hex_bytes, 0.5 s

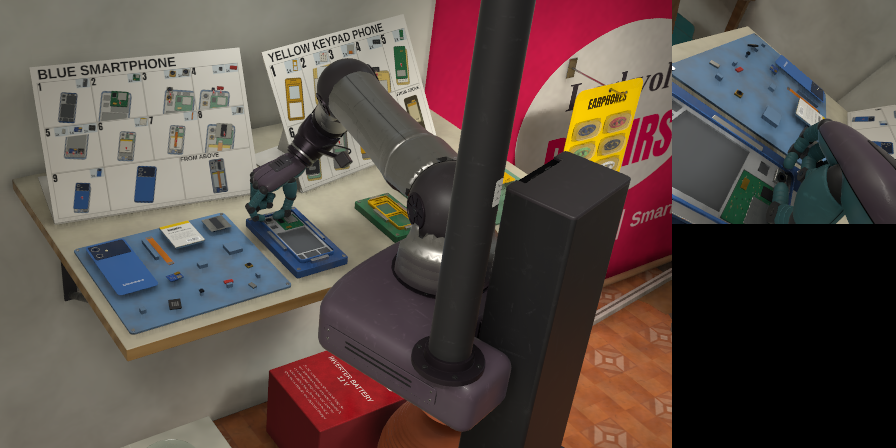R -61 1027 1642, -13 99 -8, -84 -15 -53, 8, tips 18 31 107, 18 64 109, 6 44 68, -9 41 59, -22 41 54. Base. Camera 1042, 4 53 85, 100 -7 0

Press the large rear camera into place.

80D8A37D5938804803EC68008008008008008008007FD82C8017F882E7FD7FF828800800800
